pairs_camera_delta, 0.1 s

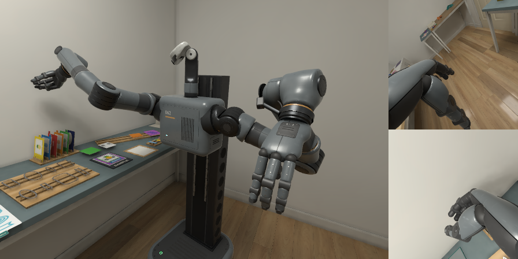R -763 -227 931, -79 40 -46, -38 27 88, 21, tips 17 28 124, 25 65 125, 6 66 125, -13 40 67. L 155 114 396, -3 96 27, 60 -20 78, 96, tips 17 13 122, 29 -106 123, 6 -107 125, -18 -107 121. Base. Camera 1257, 3 -96 -27

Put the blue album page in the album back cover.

R: position x=+1 y=+5 z=-3 rotation rx=+0.3 ry=+0.3 rz=-1.4 grip=+1 thumb thumb_x=+0 thumb_y=+0 thumb_z=+0 index index_x=+0 index_y=+0 index_z=+0 middle middle_x=+0 middle_y=+0 middle_z=+0 ring ring_x=+0 ring_y=+1 ring_z=-1 | L: position x=+0 y=+0 z=+0 | base forward=+0 left=+0 turn_left=+0.0
